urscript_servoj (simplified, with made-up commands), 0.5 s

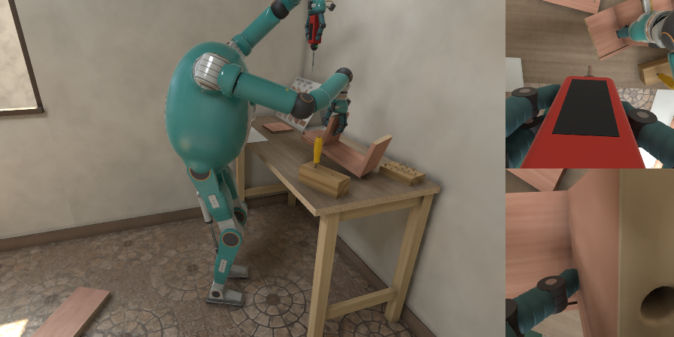R joints 74 16 -44 72 64 -104 101, 497 15 919, -5 8 -100, 74 -67 -9, 11, tips 0 -14 144, 12 14 147, -12 14 147. L joints 133 55 -79 82 -51 108 -4, 394 106 1296, -1 -3 -100, 40 -92 2, 35, tips 0 25 144, 12 -27 146, -12 -27 146. Torso joints 485. Base. Camera 234 -1325 1325, -6 91 -41, 100 7 1
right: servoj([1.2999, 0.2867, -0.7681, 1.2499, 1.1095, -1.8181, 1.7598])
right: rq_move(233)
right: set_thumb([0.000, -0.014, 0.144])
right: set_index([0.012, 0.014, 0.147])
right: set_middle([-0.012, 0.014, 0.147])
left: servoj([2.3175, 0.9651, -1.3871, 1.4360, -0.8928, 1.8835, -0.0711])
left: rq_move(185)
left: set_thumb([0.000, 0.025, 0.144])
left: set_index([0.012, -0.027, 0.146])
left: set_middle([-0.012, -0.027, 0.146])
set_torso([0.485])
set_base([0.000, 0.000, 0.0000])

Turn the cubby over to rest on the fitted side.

right: servoj([1.2962, 0.3363, -0.6118, 1.1944, 1.2261, -1.7954, 1.9628])
right: rq_move(255)
right: set_thumb([0.000, 0.026, 0.116])
right: set_index([0.012, -0.023, 0.123])
right: set_middle([-0.012, -0.021, 0.125])
left: servoj([2.3172, 0.9649, -1.3870, 1.4358, -0.8917, 1.8843, -0.0708])
left: rq_move(215)
left: set_thumb([0.000, -0.019, 0.116])
left: set_index([0.012, 0.011, 0.129])
left: set_middle([-0.012, 0.011, 0.129])
